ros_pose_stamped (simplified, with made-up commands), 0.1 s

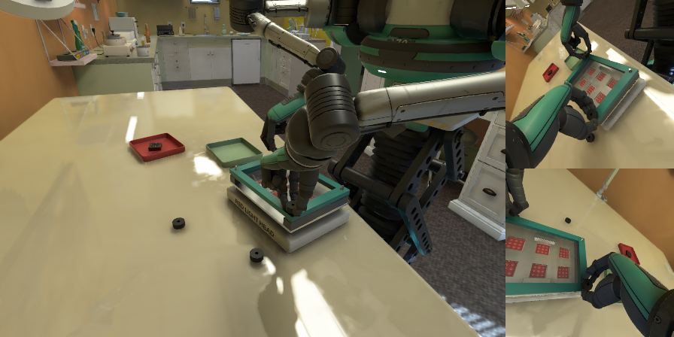R 359 -99 97, 0 1 -100, 88 -48 -1, 18, tips 14 30 124, 24 62 125, 6 62 124, -10 40 63, -21 39 57. L 493 91 96, 0 1 -100, 35 94 1, 16, tips 16 -33 123, 24 -64 125, 5 -63 124, -10 -40 62, -21 -39 56. Base. Camera 780 372 380, -51 -72 -47, -82 58 1
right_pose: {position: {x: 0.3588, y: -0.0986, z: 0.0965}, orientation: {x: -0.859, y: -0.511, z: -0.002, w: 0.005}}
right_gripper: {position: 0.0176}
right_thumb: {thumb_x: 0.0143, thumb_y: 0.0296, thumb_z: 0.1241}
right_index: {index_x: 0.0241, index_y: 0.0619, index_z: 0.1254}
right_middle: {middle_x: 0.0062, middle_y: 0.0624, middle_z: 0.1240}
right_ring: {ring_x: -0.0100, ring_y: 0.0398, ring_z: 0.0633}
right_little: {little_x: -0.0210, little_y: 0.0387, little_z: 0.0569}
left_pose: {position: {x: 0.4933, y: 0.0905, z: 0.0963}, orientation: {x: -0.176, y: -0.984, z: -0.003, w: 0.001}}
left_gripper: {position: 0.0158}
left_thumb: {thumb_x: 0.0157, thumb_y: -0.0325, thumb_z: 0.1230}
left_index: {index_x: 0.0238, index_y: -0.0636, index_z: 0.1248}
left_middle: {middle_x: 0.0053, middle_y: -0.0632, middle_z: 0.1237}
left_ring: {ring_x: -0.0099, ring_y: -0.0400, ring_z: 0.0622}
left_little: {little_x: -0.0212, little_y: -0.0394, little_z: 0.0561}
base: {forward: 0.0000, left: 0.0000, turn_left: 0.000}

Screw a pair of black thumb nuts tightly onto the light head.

right_pose: {position: {x: 0.3598, y: -0.0999, z: 0.0961}, orientation: {x: -0.959, y: -0.284, z: 0.003, w: 0.002}}
right_gripper: {position: 0.0022}
right_thumb: {thumb_x: 0.0173, thumb_y: 0.0505, thumb_z: 0.1171}
right_index: {index_x: 0.0221, index_y: 0.0509, index_z: 0.1213}
right_middle: {middle_x: 0.0062, middle_y: 0.0564, middle_z: 0.1210}
right_ring: {ring_x: -0.0100, ring_y: 0.0399, ring_z: 0.0609}
right_little: {little_x: -0.0201, little_y: 0.0397, little_z: 0.0544}
left_pose: {position: {x: 0.4943, y: 0.0913, z: 0.0960}, orientation: {x: -0.364, y: -0.931, z: -0.002, w: 0.005}}
left_gripper: {position: 0.0012}
left_thumb: {thumb_x: 0.0168, thumb_y: -0.0521, thumb_z: 0.1161}
left_index: {index_x: 0.0217, index_y: -0.0504, index_z: 0.1207}
left_middle: {middle_x: 0.0055, middle_y: -0.0531, middle_z: 0.1206}
left_ring: {ring_x: -0.0099, ring_y: -0.0402, ring_z: 0.0607}
left_little: {little_x: -0.0202, little_y: -0.0404, little_z: 0.0541}
base: {forward: -0.0001, left: 0.0000, turn_left: 0.000}
